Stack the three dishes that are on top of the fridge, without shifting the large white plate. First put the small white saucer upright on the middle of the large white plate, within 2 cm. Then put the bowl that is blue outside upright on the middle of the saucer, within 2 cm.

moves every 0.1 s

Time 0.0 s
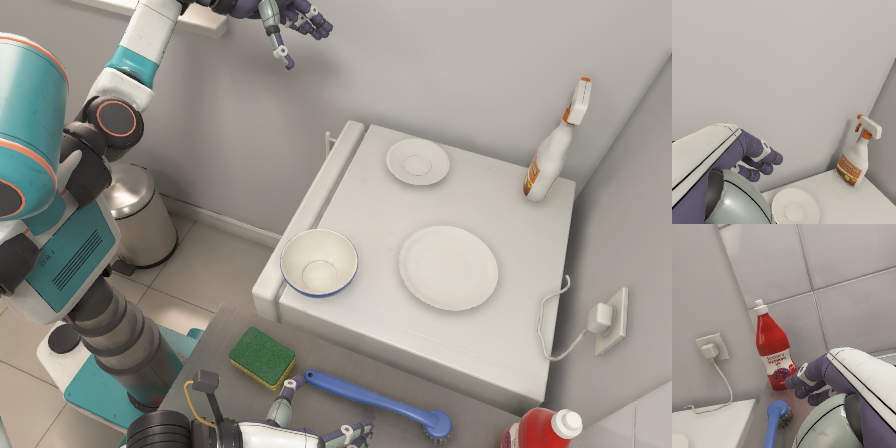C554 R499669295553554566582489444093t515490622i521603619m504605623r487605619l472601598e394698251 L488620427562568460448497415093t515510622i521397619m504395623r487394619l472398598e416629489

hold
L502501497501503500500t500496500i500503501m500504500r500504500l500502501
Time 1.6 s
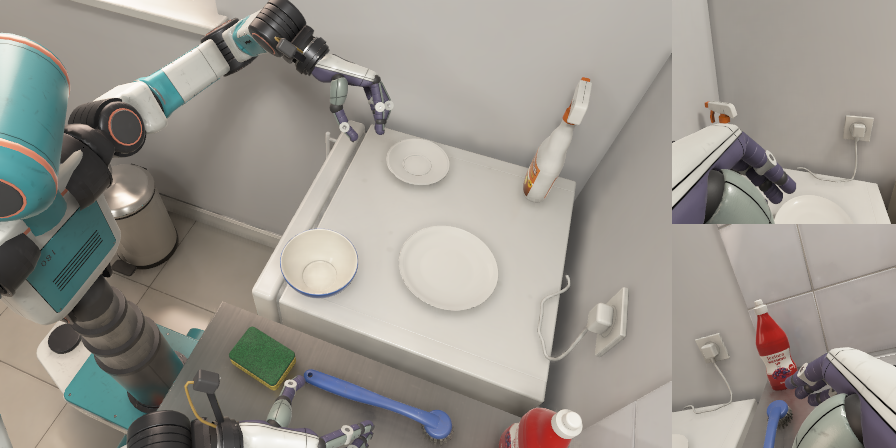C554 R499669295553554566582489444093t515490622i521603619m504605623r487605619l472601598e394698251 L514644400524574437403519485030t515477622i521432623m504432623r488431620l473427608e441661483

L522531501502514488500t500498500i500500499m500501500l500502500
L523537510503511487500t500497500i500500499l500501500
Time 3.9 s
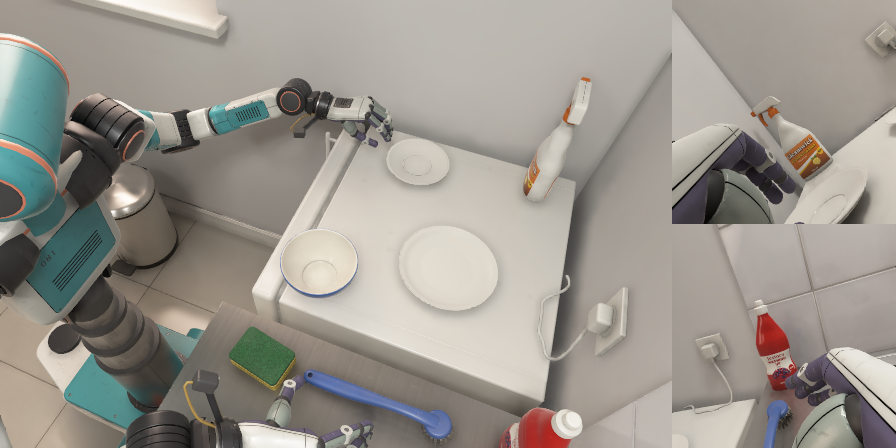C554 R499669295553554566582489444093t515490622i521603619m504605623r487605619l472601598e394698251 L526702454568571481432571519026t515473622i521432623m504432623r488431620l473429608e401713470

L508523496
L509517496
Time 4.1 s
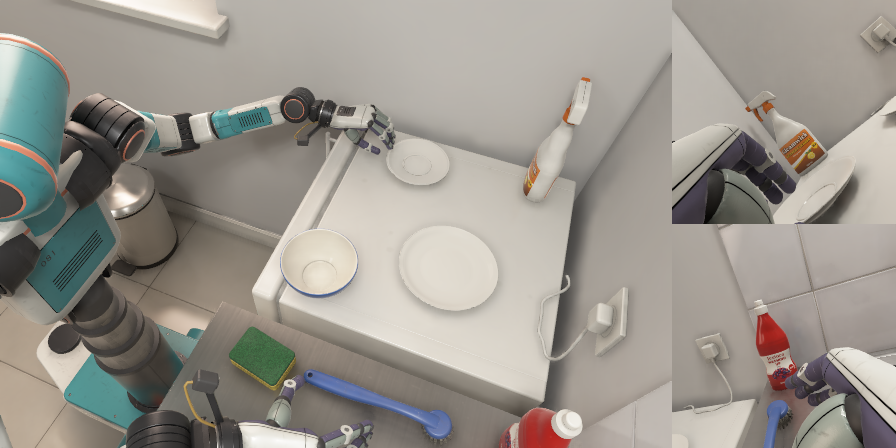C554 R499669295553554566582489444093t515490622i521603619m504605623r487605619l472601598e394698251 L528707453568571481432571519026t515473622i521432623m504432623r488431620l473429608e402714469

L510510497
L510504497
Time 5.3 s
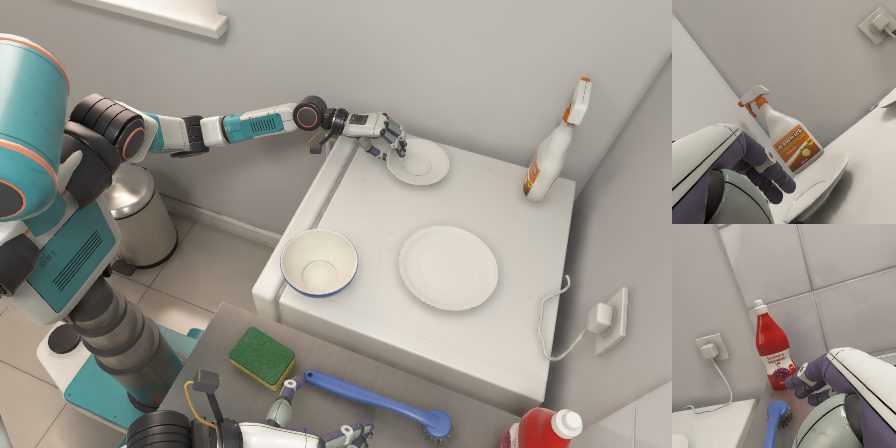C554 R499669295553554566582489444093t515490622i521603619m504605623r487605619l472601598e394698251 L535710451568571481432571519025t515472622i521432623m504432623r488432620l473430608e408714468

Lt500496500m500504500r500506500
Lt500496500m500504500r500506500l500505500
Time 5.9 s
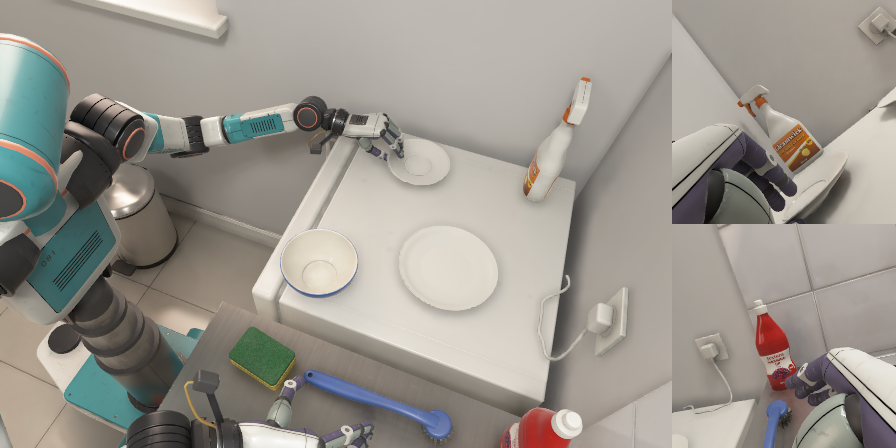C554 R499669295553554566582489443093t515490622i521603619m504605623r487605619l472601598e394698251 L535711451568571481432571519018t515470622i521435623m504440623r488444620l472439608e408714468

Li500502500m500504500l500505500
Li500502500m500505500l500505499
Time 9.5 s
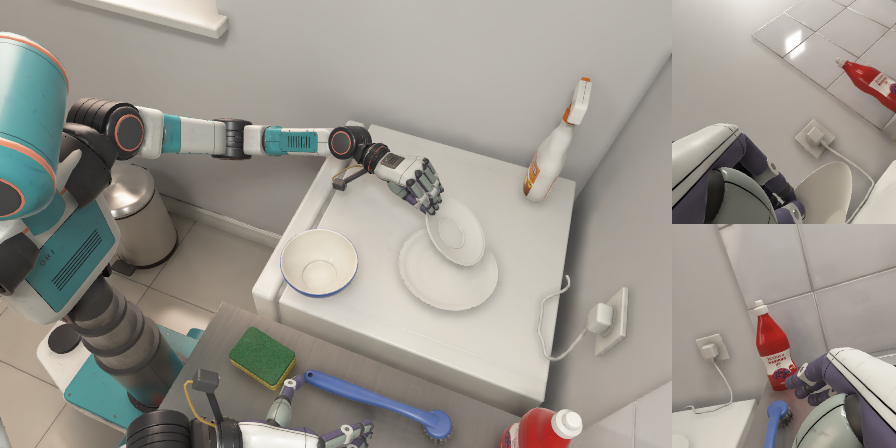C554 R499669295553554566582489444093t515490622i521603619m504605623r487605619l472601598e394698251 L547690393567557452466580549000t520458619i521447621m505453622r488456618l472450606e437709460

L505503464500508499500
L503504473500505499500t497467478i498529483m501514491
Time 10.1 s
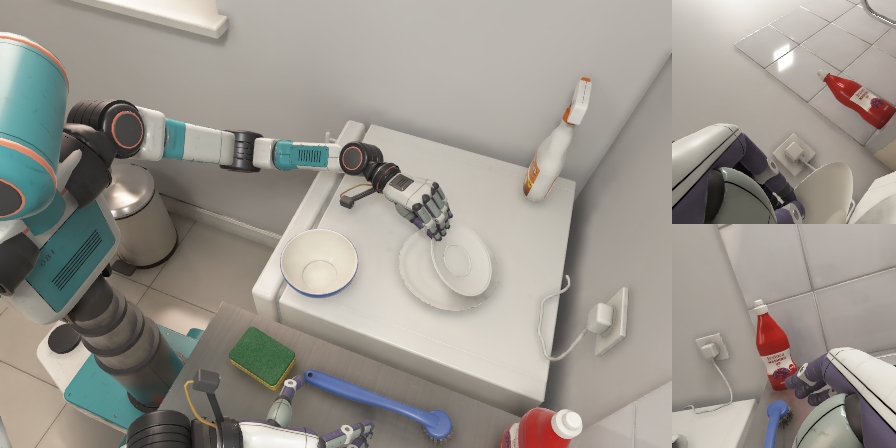C554 R499669295553554566582489444093t515490622i521603619m504605623r487605619l472601598e394698251 L549692381563557448471580552000t519458619i521447621m504453622r488456618l472450606e444710452

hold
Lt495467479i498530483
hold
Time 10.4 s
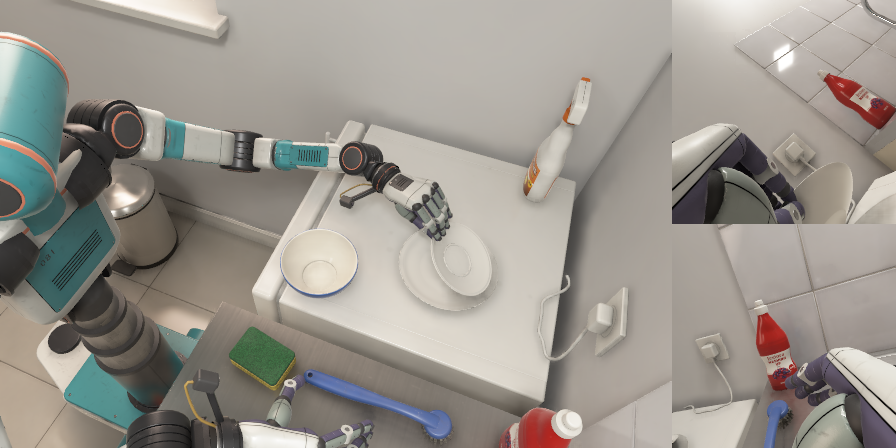C554 R499669295553554566582489444093t515490622i521603619m504605623r487605619l472601598e394698251 L549692381563557448471580552000t519458619i521447621m504453622r488456618l472450606e444710452

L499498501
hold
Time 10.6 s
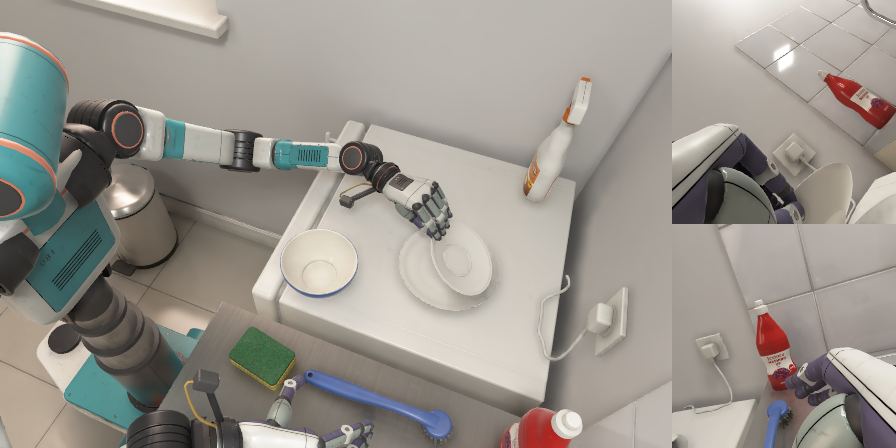C554 R499669295553554566582489444093t515490622i521603619m504605623r487605619l472601598e394698251 L549691382563557448471580552000t519458619i521447621m504453622r488456618l472450606e444710452

hold
hold
L496507499501500501500
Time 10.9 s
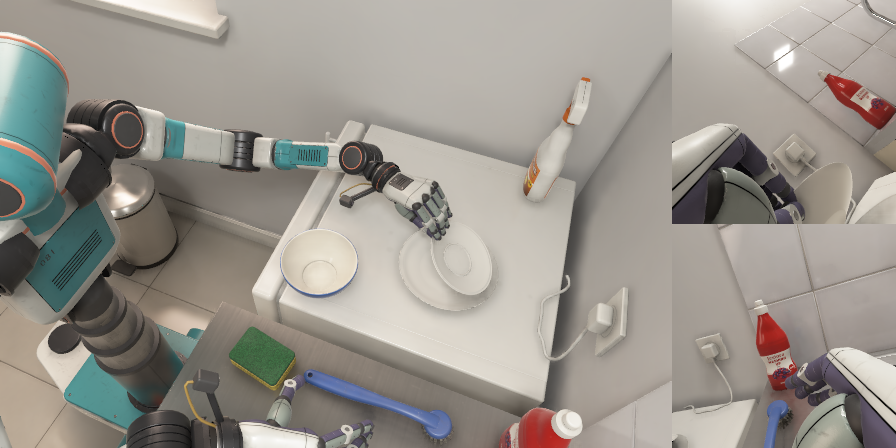C554 R499669295553554566582489444093t515490622i521603619m504605623r487605619l472601598e394698251 L549691382563557448471580552000t519458619i521447621m504453622r488456618l472450606e444710452

L493515499504499503500
L493517500505498505500
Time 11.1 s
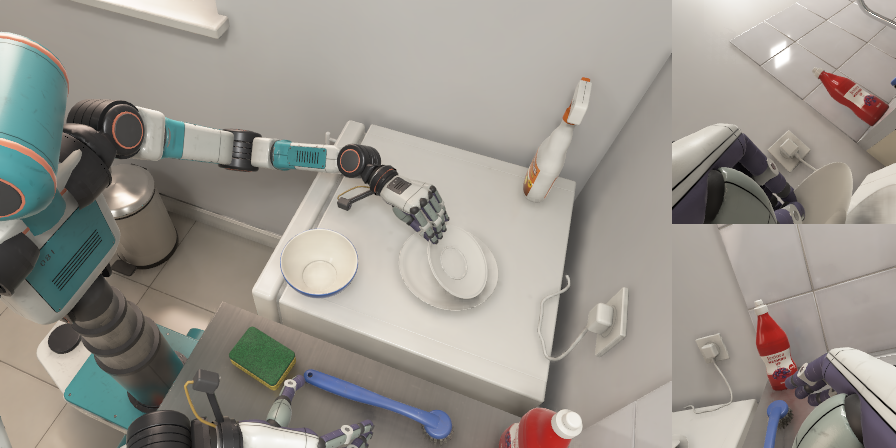C554 R499669295553554566582489444093t515490622i521603619m504605623r487605619l472601598e394698251 L547695381562560450468578554000t519458619i521447621m504453622r488456618l472450606e443710454

L495513503505498505500
L496511503506499505500
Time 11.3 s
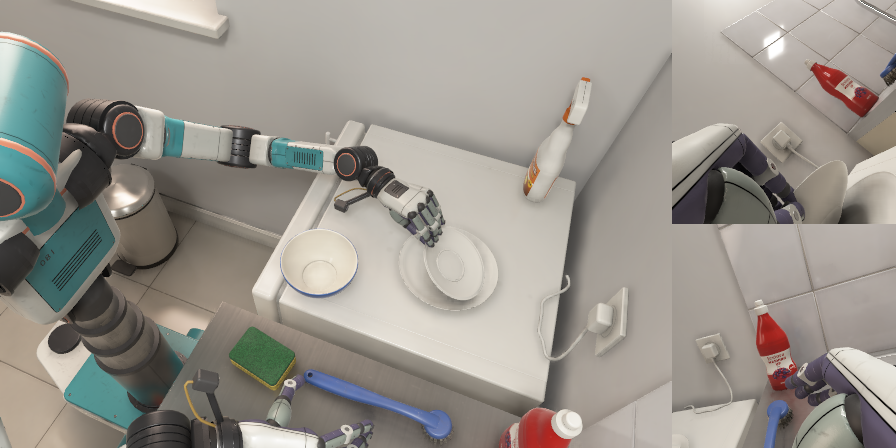C554 R499669295553554566582489444093t515490622i521603619m504605623r487605619l472601598e394698251 L546698382561564453464575556000t519458620i521447620m504453622r488456618l472450606e442709456

L497510502506499505500
L497509501505499505500t495466478r501500500
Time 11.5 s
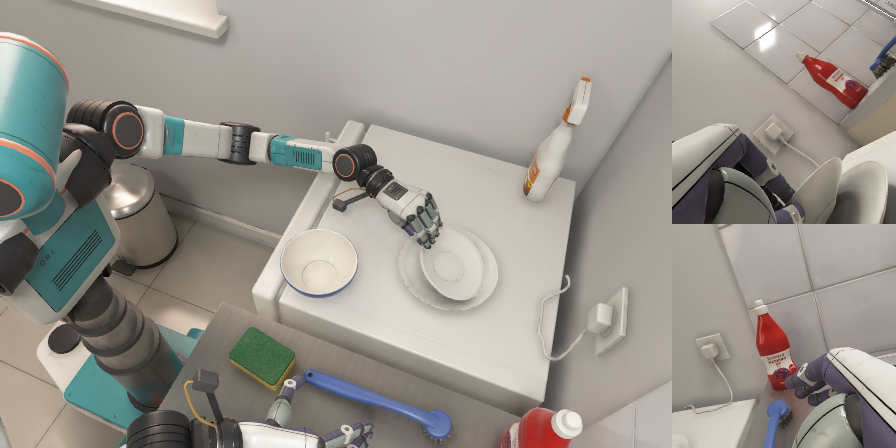C554 R499669295553554566582489444093t515490622i521603619m504605623r487605619l472601598e394698251 L545701382558568456461571559000t519459620i521448620m504453622r488456618l472450606e442708457

L498508501505499505500
L498507501505499504500
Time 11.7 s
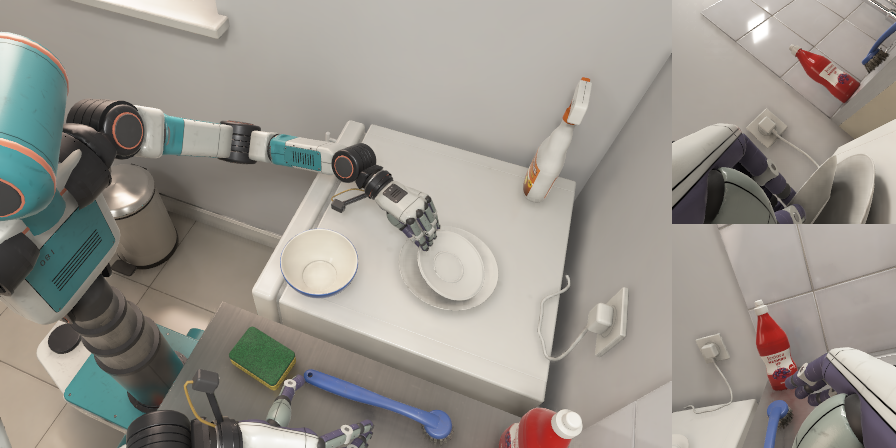C554 R499669295553554566582489444093t515490622i521603619m504605623r487605619l472601598e394698251 L545703383556572459458567561000t518459620i521449620m504453622r489455619l472450606e442708457

L498507501505499504500t495465476
L499507501504499504500
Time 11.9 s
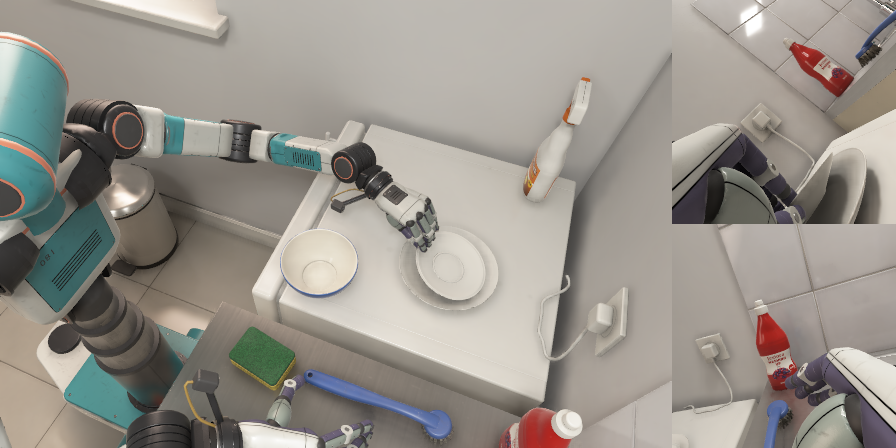C554 R499669295553554566582489444093t515490622i521603619m504605623r487605619l472601598e394698251 L544705383554575462456564563000t518460620i521449620m504453622r489455619l472450606e443707458

L500506501503499504500
L499506501502499504500
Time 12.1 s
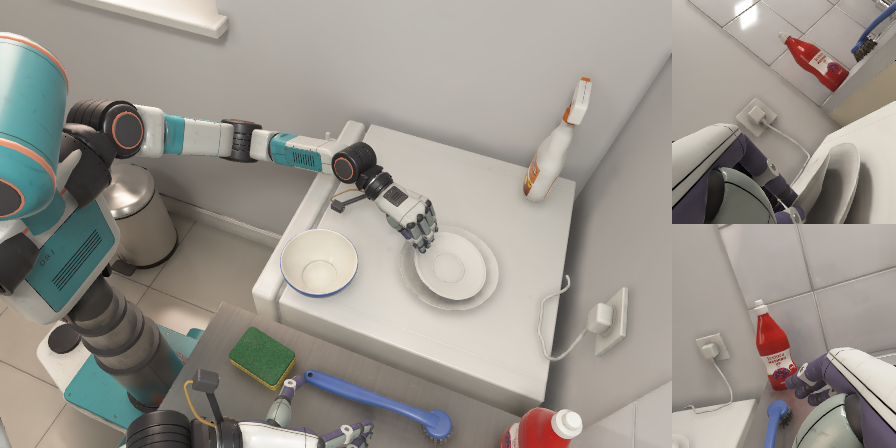C554 R499669295553554566582489444093t515490622i521603619m504605623r487605619l472601598e394698251 L544706383552577464454561564000t518461621i521450620m504453622r489455619l472450606e443707457

L499505501502499504500
L499504500t496462475i498526485r499499500
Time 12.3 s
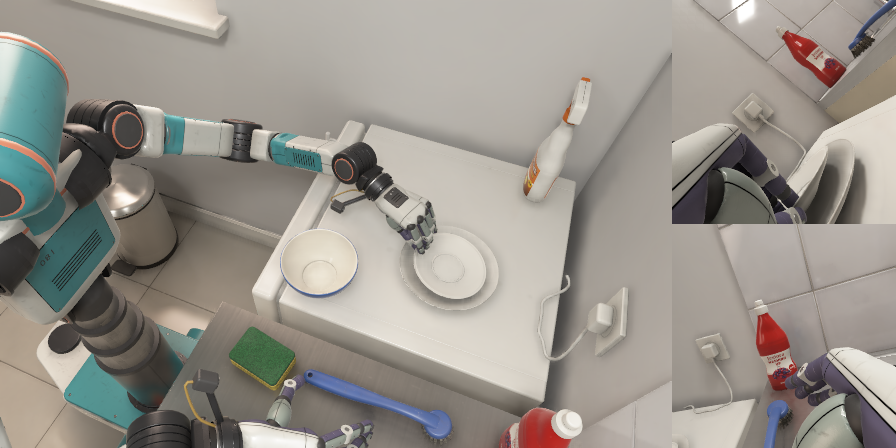C554 R499669295553554566582489444093t515490622i521603619m504605623r487605619l472601598e394698251 L544707384550579466451559565000t518461621i521450620m504453622r489455619l472450606e443707457

L500501500501500501500t496462475i498525486r500504498
hold
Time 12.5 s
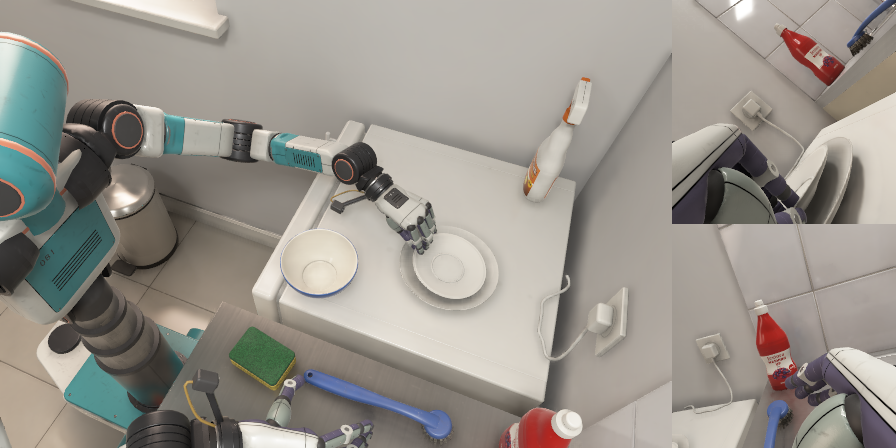C554 R499669295553554566582489444093t515490622i521603619m504605623r487605619l472601598e394698251 L544708384550580466451558565000t518462621i521451619m504453622r488456618l472450606e443707457

hold
L499500501t497479490i499513494m501507496r500501500
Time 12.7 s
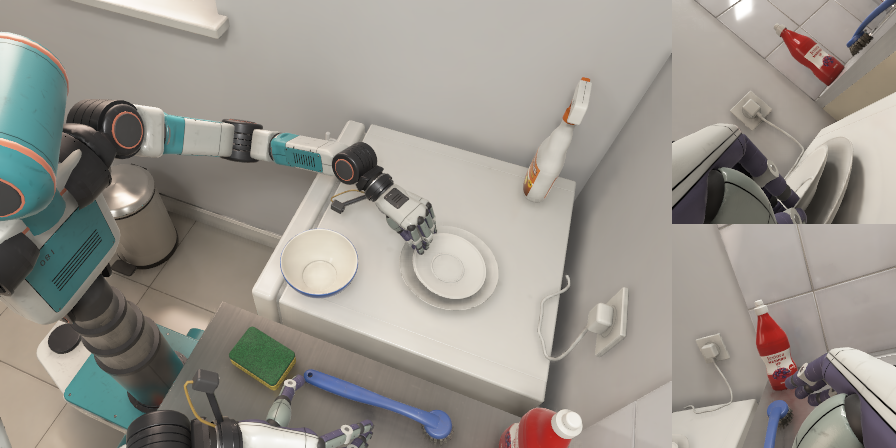C554 R499669295553554566582489444093t515490622i521603619m504605623r487605619l472601598e394698251 L544708384550580466451558565000t518462621i521451619m504453621r488457618l472450606e443707457

L498500502t500499500i500499500m500499500r500499500
L498500502t499500500r500498500l500499500
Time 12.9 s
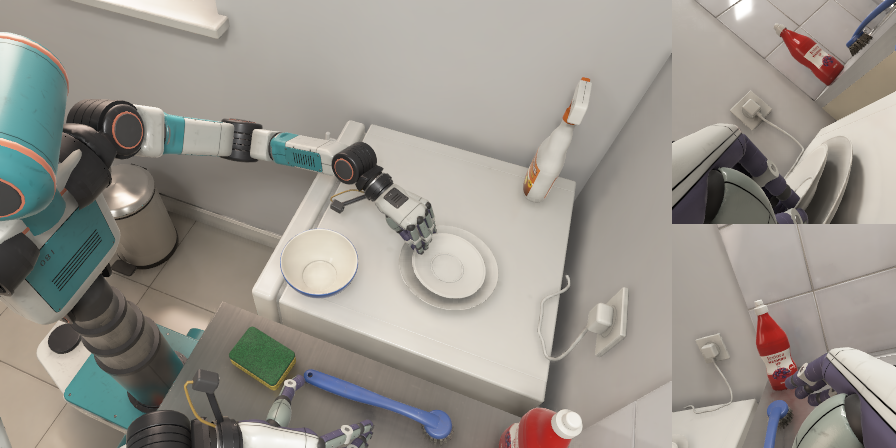C554 R499669295553554566582489444093t515490622i521603619m504605623r487605619l472601598e394698251 L544708384550580466451558565000t519463622i521450620m505453622r488457618l472450606e443707458

Lt499500499m499499500r500498500
L499498501t499500499i499500500m500499500r500498500l500498500
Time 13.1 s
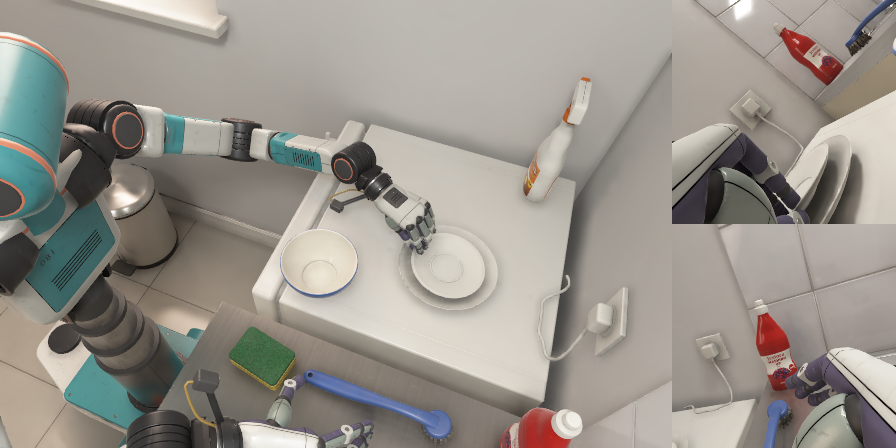C554 R499669295553554566582489444093t515490622i521603619m504605623r487605619l472601598e394698251 L543708384550580466451558565000t519465622i521449620m504452622r488455618l472450606e443706458

L498498501t499500499i500499501m500499500r500498500l500498501
L497497502t499503499i500495502m500494500r500494501l500495501
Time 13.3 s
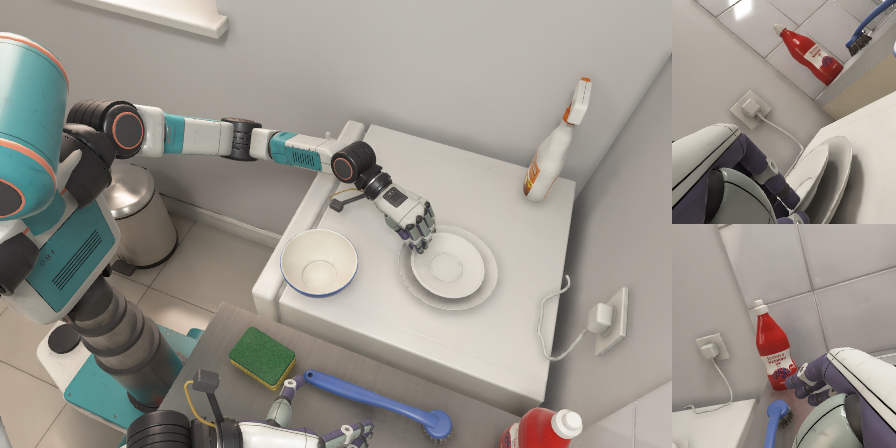C554 R499669295553554566582489444093t515490622i521603619m504605623r487605619l472601598e394698251 L543708384550580466451558565001t518465622i520448620m504451622r488454618l472448606e443706458

L497497504t498506500i500489503m500488501r499484503l499491501
L496496505t497508500i500489502m500487501r500488501l500489501
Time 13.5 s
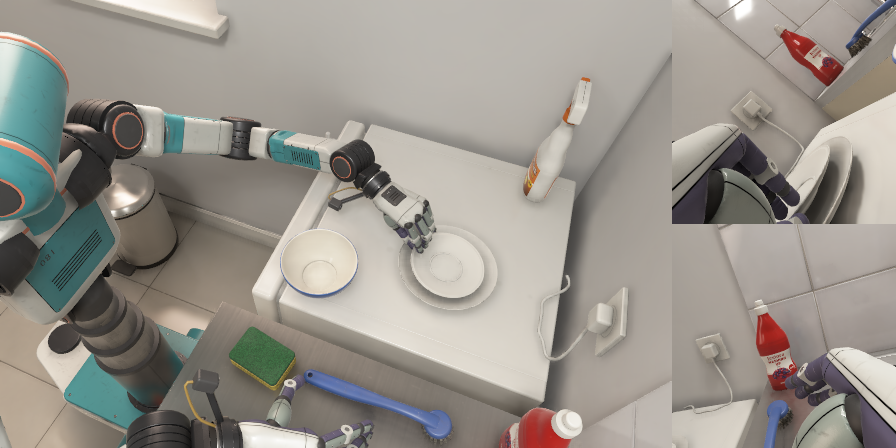C554 R499669295553554566582489444093t515490622i521603619m504605623r487605619l472601598e394698251 L542707385550580466451558565009t517468621i520443622m504445622r488447619l472444607e442706459

L494495506t497507500r500488501
L493494507t497503500r500494499l501495500
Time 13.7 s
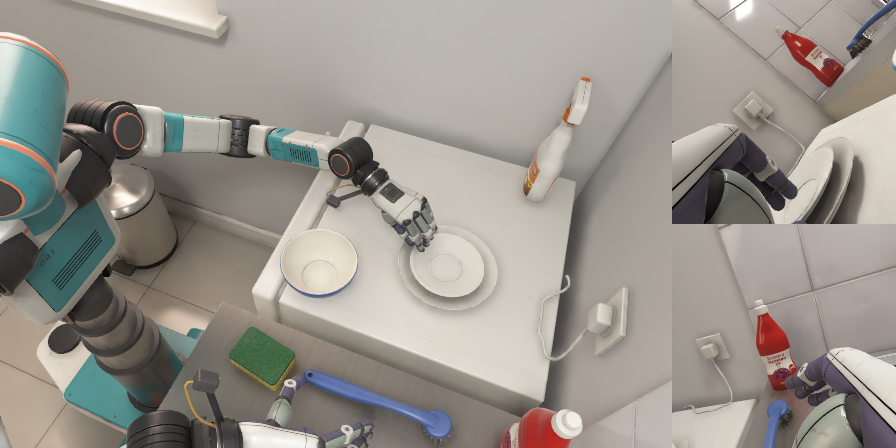C554 R499669295553554566582489444093t515490622i521603619m504605623r487605619l472601598e394698251 L541706386550580466451558565021t515473621i520437623m504438623r488439620l472437608e441705461

L493494507t499498500m500498500l500496500
L495495505t500497501l500496500
